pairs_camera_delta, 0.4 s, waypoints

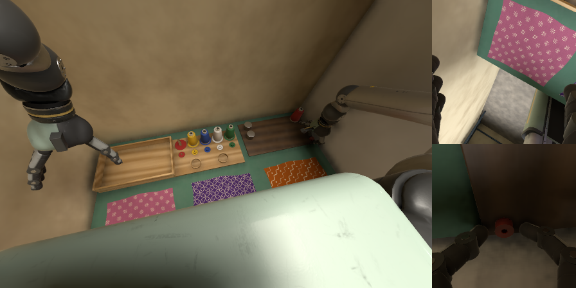R 528 -35 785, 23 41 88, -21 -86 45, 33, tips 0 -26 145, 23 102 129, 0 24 147, -23 99 132. L -336 58 360, -22 77 60, 82 -18 54, 126, tips 0 76 145, 23 -74 147, 0 -74 147, -23 -74 147. Base. Head -12 60. Camera 1489, 0 -50 -87

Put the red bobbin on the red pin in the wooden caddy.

R: position x=+0 y=+0 z=+1 grip=-17 thumb thumb_x=+0 thumb_y=+10 thumb_z=+0 index index_x=+0 index_y=+0 index_z=+0 middle middle_x=+0 middle_y=-7 middle_z=+0 ring ring_x=+0 ring_y=+3 ring_z=-3 | L: position x=+0 y=+0 z=+0
